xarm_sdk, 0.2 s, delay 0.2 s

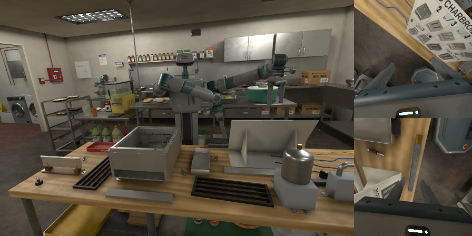R 511 237 106, 5 24 -97, -98 19 0, 54. L 546 549 312, 0 0 -100, 57 -82 0, 128. Base. Camera 1632 -57 553, -96 -2 -27, -1 100 -6
right.set_servo_cartesian([510.7, 237.5, 106.4, -179.9, 14.1, -100.7])
right.set_gripper_position(356)
left.set_servo_cartesian([545.7, 548.5, 311.9, -179.8, -0.1, 34.5])
left.set_gripper_position(850)
base.move(0.0, 0.0, 0.0)

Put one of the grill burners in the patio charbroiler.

right.set_servo_cartesian([511.0, 238.1, 74.2, -179.9, 14.1, -100.7])
